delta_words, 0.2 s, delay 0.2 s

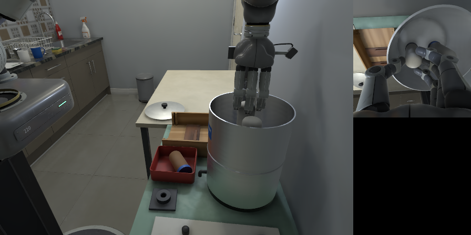R 193 271 565, -2 100 -5, -23 -6 -97, 40, tips 0 -28 175, 30 17 175, 0 35 179, -30 17 176. Base. Camera 547, -2 49 87, 100 4 0

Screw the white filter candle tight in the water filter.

R right 3 down 2 near 4 tipnear 1 cw 54 close 15t500520493i500500501m500478495r500499499 B500500500
